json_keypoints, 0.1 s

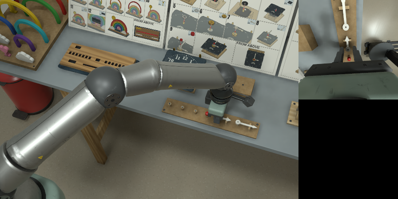R 541 -452 32, 0 0 -100, -100 0 0, 28. Camera -97 -570 1150, 47 27 -84, 37 -93 -9
{"arm": {"points": [541.0, -451.9, 151.9, 565.2, -451.8, 31.9, 517.1, -452.0, 31.9]}}

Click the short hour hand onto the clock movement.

{"arm": {"points": [541.4, -452.8, 151.9, 551.6, -452.8, 31.9, 531.6, -452.8, 31.9]}}
